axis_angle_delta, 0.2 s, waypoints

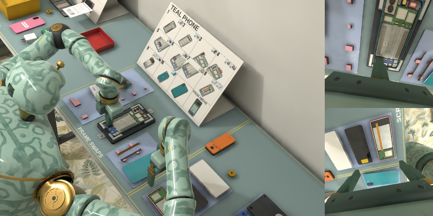R 467 -294 101, 0 1 -100, -100 1 0, 110. L 467 27 32, 0 0 -100, -2 -100 0, 0. Base. Camera -48 -757 1145, 48 48 -74, 78 -62 10

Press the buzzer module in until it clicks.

right position: 0.0 0.0 0.0
left position: 0.0 0.0 -1.3; rotation: 0.21 0.98 -0.05 0.2; gripper: 0.0
base: 0.0 0.0 0.0
